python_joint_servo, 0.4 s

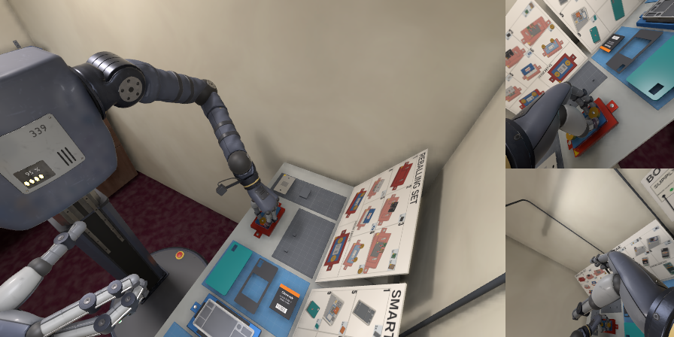R joints 20 41 -18 141 -126 43 -78, 431 -46 470, 3 100 0, 100 -3 -9, 96, tips 15 -12 123, 21 106 124, 4 106 125, -13 107 122, -28 104 102. L joints -13 61 -22 113 25 -40 38, 409 337 39, 1 0 -100, -99 13 -1, 16, tips 16 -30 124, 24 -64 125, 5 -57 124, -10 -42 56, -22 -41 51. Torso joints 807. Camera 669 -42 739, -43 57 -70, 82 56 -5
right.servo_j([0.353, 0.713, -0.313, 2.456, -2.201, 0.751, -1.369])
right.gripper.move(0.096)
right.move_thumb(0.015, -0.012, 0.123)
right.move_index(0.021, 0.106, 0.124)
right.move_middle(0.004, 0.106, 0.125)
right.move_ring(-0.013, 0.107, 0.122)
right.move_little(-0.028, 0.104, 0.102)
left.servo_j([-0.218, 1.067, -0.389, 1.974, 0.433, -0.702, 0.667])
left.gripper.move(0.016)
left.move_thumb(0.016, -0.030, 0.124)
left.move_index(0.024, -0.064, 0.125)
left.move_middle(0.005, -0.057, 0.124)
left.move_ring(-0.010, -0.042, 0.056)
left.move_little(-0.022, -0.041, 0.051)
torso.move(0.807)

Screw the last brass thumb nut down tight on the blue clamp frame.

right.servo_j([0.352, 0.716, -0.312, 2.455, -2.198, 0.748, -1.371])
left.servo_j([-0.177, 1.115, -0.445, 1.955, 0.520, -0.633, 0.568])
left.gripper.move(0.000)
left.move_thumb(0.016, -0.055, 0.114)
left.move_index(0.022, -0.051, 0.121)
left.move_middle(0.005, -0.050, 0.120)
left.move_ring(-0.010, -0.043, 0.056)
left.move_little(-0.021, -0.041, 0.051)
